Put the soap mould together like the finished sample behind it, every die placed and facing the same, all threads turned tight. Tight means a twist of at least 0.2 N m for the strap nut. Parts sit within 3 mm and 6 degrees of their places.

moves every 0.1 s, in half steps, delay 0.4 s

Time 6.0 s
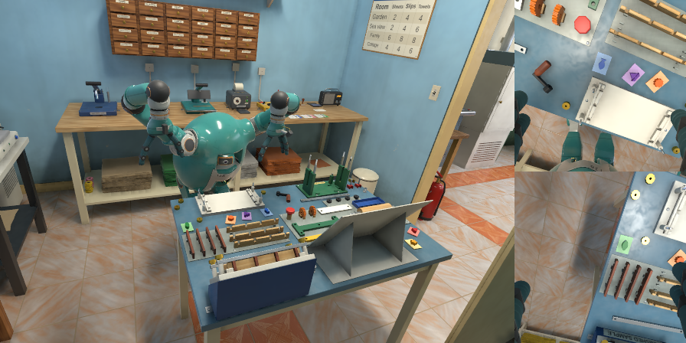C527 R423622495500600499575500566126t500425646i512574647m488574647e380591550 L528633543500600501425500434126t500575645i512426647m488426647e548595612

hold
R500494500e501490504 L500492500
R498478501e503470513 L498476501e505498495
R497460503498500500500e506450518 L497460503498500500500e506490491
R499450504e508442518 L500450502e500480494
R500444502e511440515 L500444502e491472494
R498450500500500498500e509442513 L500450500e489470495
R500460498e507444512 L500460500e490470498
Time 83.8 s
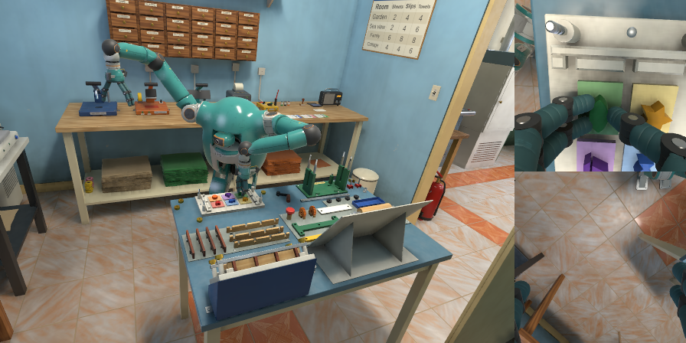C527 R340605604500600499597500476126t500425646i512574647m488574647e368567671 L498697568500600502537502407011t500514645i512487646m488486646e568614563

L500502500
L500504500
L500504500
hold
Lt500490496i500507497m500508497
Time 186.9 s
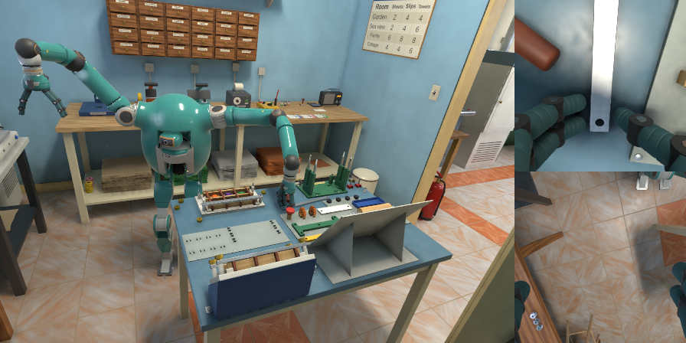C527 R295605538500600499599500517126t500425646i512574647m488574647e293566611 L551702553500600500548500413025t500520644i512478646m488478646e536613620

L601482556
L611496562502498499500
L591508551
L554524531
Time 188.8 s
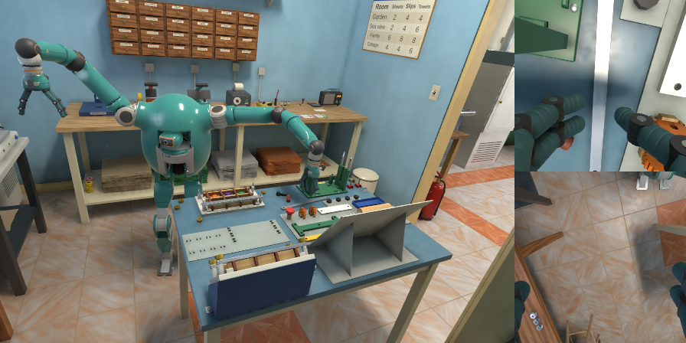C527 R295605538500600499599500517126t500425646i512574647m488574647e293566611 L579689569500600500549500413026t500522645i512478647m488478647e537612627

L499552498
L500540500
L500526500
L500514500
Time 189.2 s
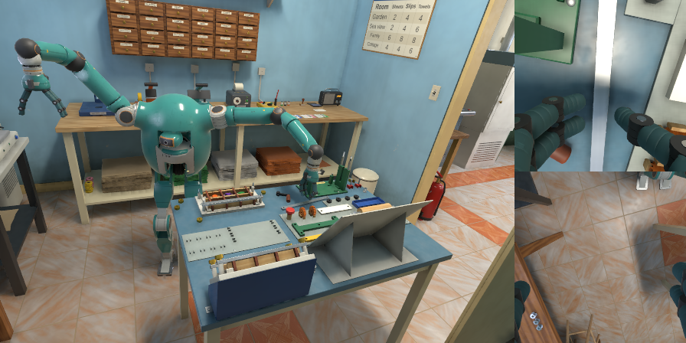C527 R295605538500600499599500517126t500425646i512574647m488574647e294567611 L579698569500600500549500413026t500522645i512478647m488478647e537615625

hold
L499506498500502500500t500496500i500505500m500505500
hold
Lt500495500
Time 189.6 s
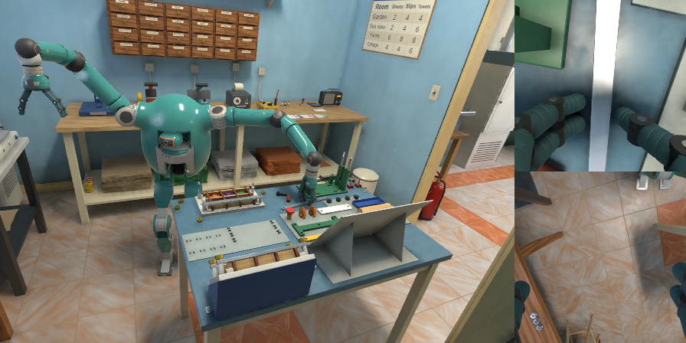C527 R295605538500600499599500517126t500425646i512574647m488574647e294566611 L579704569500600500549500413026t500522645i512479646m488479646e537617623

Lt500495500i500505500m500505500
Li500505500m500505500
Lt500501500
L500506500t500495498i500503499m500503499
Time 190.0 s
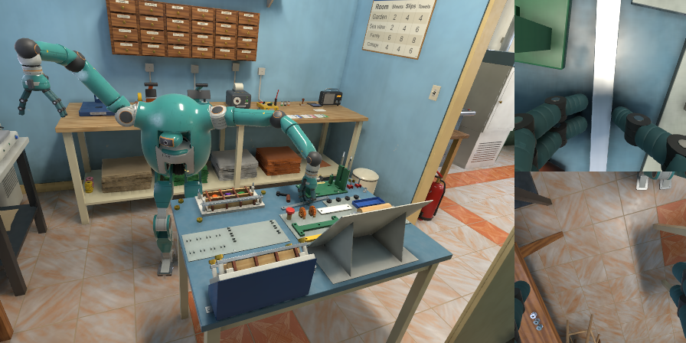C527 R295605538500600499599500517126t500425646i512574647m488574647e294567611 L579704569500600500549500413020t500519645i512481646m488481646e537617623

Lt500484493i500511496m500511496
Lt500473486i500519491m500519491
Lt500471484i500522490m500522490
hold
Lt500473485
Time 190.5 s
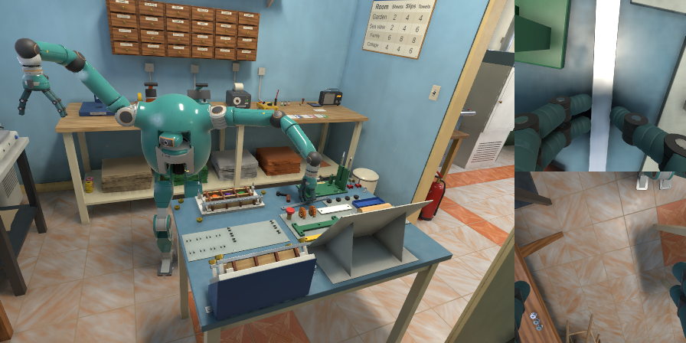C527 R295605538500600499599500517126t500425646i512574647m488574647e294567611 L579704569500600500549500413014t500516645i512485646m488485646e537617623

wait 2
L500482500
L500456500
L499420498
L491400497
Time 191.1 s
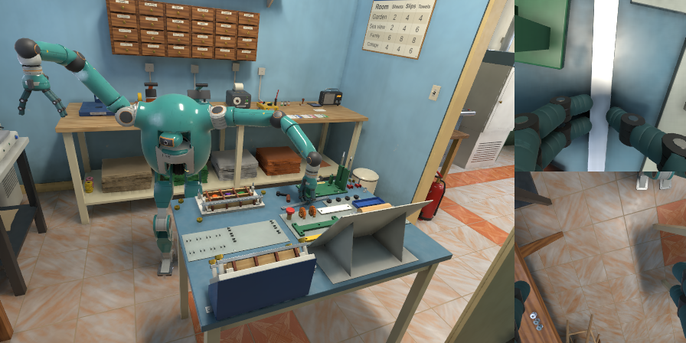C527 R295605538500600499599500517126t500425646i512574647m488574647e294567611 L579704569500600500549500413012t500514644i512485646m488485646e537617623

L458410480
L425436462501502502500
L403466451501504502500
L390488444500504500500
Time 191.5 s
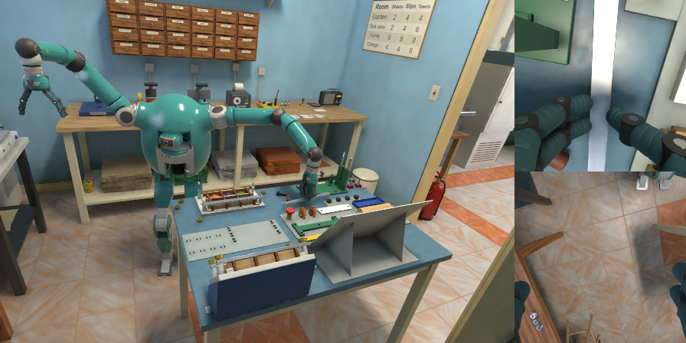C527 R295605538500600499599500517126t500425646i512574647m488574647e294567611 L579692568500600500549500413012t500514644i512485646m488485646e537612627

L386500443500504500500e492490475
L384500444500504500500e490490468
L385498452501504502500e489492466
L382500464501504502500
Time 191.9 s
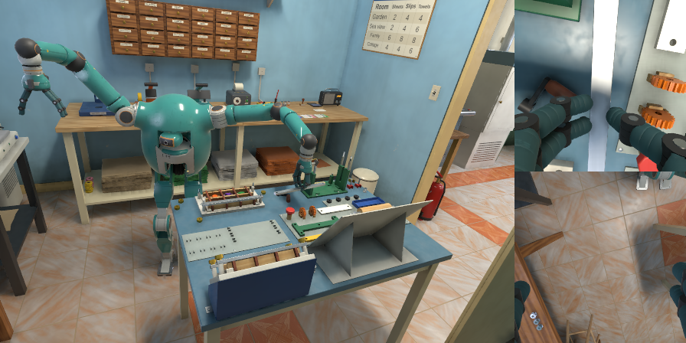C527 R295605538500600499599500517126t500425646i512574647m488574647e294567611 L565680561500600500547500412012t500514644i512485646m488485646e537608629

L379500487501504502500
L378500513500504500500
L382498537498504501500
L386500550499504503500
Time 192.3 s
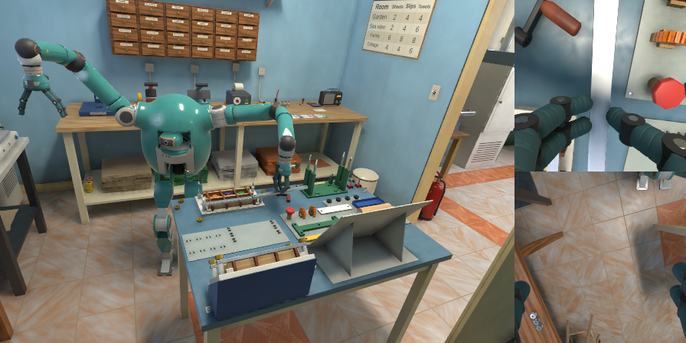C527 R295605538500600499599500517126t500425646i512574647m488574647e294567611 L539680549500600500544500410012t500514644i512485646m488485646e535607622

L388500556501504502500
L388500558503504501500e496492495
L391500555503504501500e493490483
L400504550501504502500e490492476
